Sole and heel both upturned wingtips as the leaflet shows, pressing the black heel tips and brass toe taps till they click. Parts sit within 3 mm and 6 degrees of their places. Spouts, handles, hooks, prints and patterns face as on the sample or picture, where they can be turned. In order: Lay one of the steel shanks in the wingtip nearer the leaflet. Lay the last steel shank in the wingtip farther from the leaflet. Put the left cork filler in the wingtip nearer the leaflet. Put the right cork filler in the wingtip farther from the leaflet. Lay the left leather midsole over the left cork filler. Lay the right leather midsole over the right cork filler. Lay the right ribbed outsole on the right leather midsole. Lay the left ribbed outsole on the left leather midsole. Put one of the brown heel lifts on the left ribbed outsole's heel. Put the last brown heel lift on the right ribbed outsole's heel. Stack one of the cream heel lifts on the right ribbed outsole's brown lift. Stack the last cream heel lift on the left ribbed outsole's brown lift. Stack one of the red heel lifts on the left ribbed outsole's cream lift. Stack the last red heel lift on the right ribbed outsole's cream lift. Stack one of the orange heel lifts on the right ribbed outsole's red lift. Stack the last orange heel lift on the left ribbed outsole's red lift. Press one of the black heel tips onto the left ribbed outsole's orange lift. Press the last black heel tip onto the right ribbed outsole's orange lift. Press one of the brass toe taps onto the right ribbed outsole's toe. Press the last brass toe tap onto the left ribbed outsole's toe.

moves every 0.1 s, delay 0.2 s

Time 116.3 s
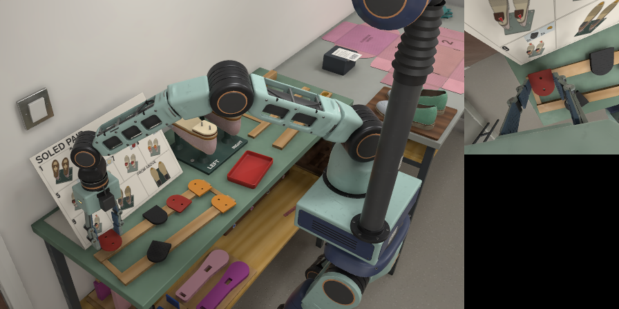C539 R420733463499600500569501572056e500628467

R530476545500498499500
R531476546500498499500
R532475548501498499500
R531476547501497499500
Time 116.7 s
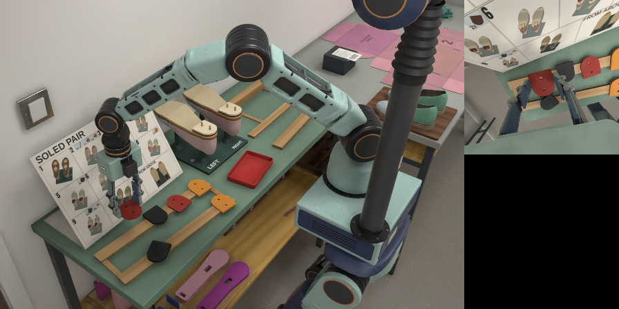C539 R431724480499600499568501573056e509612475

R531476547
R531477547500498499500
R531477547500498499500
R531477546500498499500e522485513
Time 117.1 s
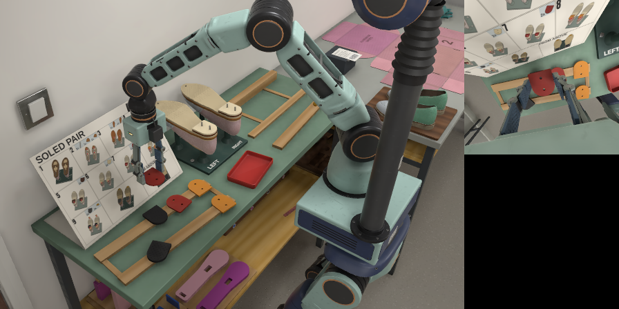C539 R447712503499600500565501576056e520600485

R531478547501497499500
R531482547501497499500
R532486549500498499500
R533492549
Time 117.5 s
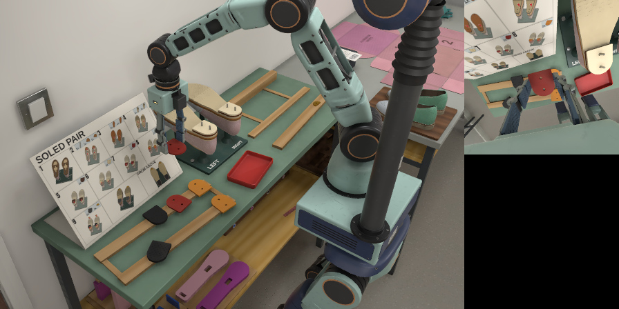C539 R460702524499600500562501579056e531592492

R532496547500499500500
R527501540
R521504532501499499500
R513507520
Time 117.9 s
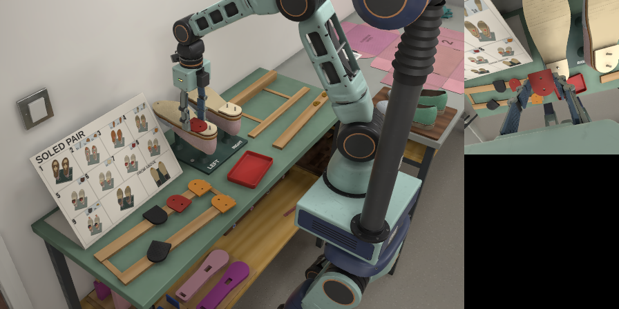C539 R474699545499600499560501580056e538590499

R507507511
R503505504
R501502501
R500500500
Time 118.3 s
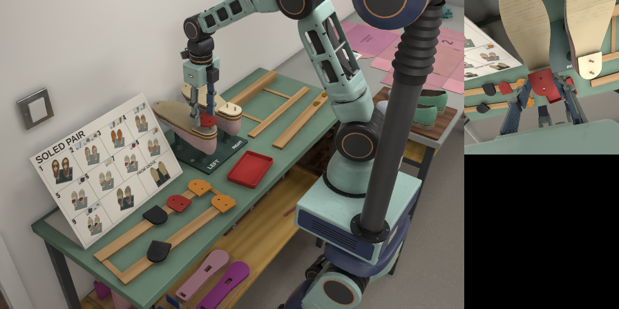C539 R479702553500600500559500580056e538590503

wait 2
R499502500
R499504500
R499505500
R500505500500500501500
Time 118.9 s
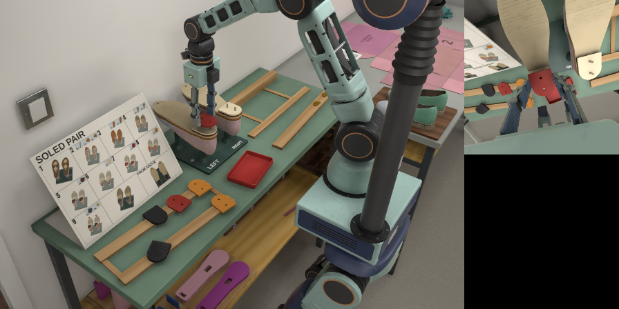C539 R480702553500600500560500580056e538590503

R500505500
R500505500
R500506500
R500506500
